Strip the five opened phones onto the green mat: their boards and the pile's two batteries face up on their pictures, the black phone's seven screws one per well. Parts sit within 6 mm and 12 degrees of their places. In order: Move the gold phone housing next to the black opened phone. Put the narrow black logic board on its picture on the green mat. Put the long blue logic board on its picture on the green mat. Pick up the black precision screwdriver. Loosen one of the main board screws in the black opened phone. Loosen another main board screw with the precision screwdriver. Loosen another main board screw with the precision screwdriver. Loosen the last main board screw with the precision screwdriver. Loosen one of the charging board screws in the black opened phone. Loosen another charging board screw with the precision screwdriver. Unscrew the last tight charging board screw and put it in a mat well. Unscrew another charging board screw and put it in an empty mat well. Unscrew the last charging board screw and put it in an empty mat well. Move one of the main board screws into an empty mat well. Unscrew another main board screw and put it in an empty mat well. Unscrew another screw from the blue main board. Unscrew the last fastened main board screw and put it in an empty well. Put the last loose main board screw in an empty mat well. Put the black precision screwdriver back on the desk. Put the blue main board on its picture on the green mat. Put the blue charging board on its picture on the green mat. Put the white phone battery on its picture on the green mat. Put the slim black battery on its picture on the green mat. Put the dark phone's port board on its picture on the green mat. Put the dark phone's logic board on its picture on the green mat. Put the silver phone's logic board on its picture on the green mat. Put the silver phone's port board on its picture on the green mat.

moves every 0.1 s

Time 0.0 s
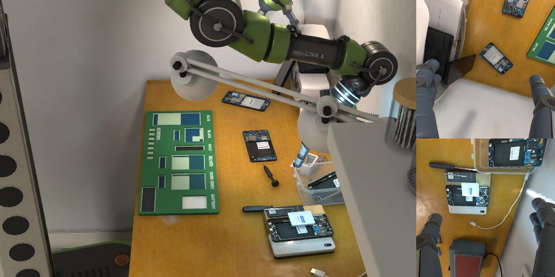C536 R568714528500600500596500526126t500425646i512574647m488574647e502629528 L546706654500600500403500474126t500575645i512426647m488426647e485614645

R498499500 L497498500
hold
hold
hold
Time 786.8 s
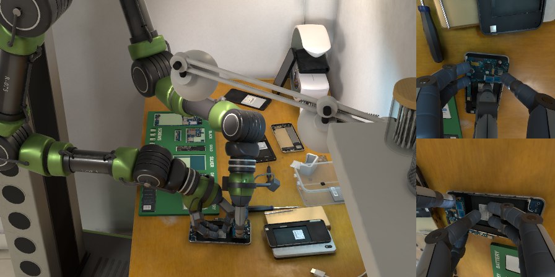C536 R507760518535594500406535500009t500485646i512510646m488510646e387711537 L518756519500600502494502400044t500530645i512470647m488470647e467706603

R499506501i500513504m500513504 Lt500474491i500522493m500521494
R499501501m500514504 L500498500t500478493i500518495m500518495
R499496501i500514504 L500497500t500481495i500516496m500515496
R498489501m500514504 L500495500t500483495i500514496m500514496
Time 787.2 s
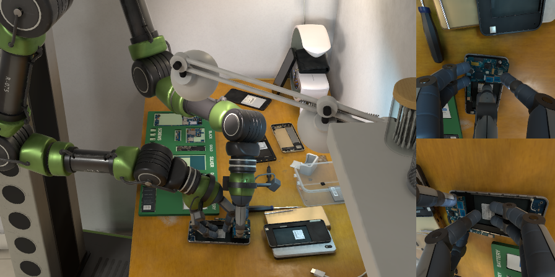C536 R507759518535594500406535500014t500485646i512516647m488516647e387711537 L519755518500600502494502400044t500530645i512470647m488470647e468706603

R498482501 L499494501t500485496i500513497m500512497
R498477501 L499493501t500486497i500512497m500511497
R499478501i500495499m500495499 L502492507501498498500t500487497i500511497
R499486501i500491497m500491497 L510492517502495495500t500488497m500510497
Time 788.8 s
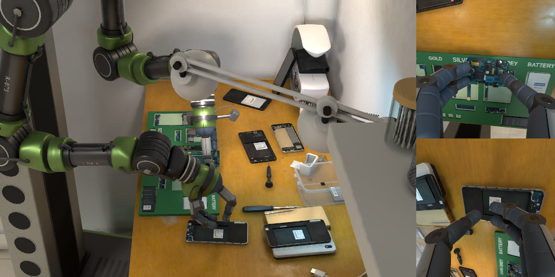C536 R507751518534594500406534500012t500485646i512514646m488514647e387711537 L500746574511599508497508400044t500531645i512470647m488470647e437716642

L471512547498498506500
L480520533496496508500
L489519518496495507500
L495513508
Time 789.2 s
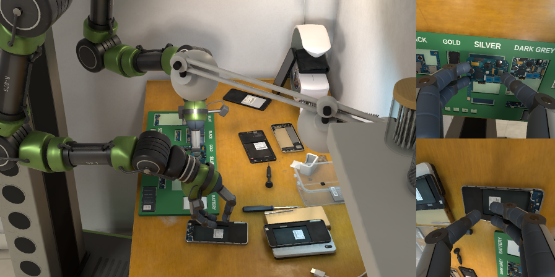C536 R507751518534594500406534500012t500485646i512514646m488514647e387711537 L493752585502600504501504400044t500531645i512470647m488470647e424714650

hold
hold
hold
L499505500
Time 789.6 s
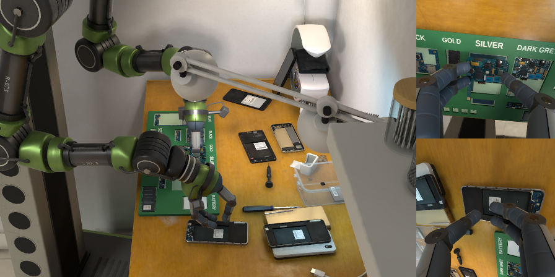C536 R507751518534594500406534500012t500485646i512514646m488514647e387711537 L493753585502600503502503400044t500531645i512470647m488470647e423714650

L499510500
L499514500499500501500
L499514500
L499511501
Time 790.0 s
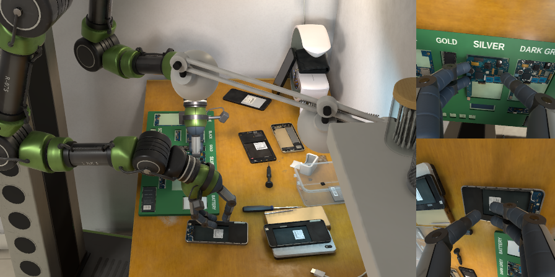C536 R507751518534594500406534500012t500485646i512514646m488514647e387711537 L493757585501600503502503400044t500531645i512470647m488470647e423714651

L499508501
L499506500
L499505500
hold
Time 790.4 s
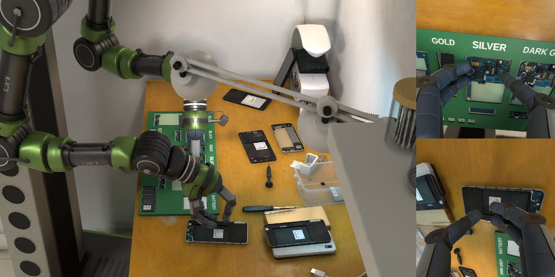C536 R507751518534594500406534500012t500485646i512514646m488514647e387711537 L493759585501600503502503400044t500531645i512470647m488470647e422714651

hold
hold
hold
Lt500493498i500506498m500506498
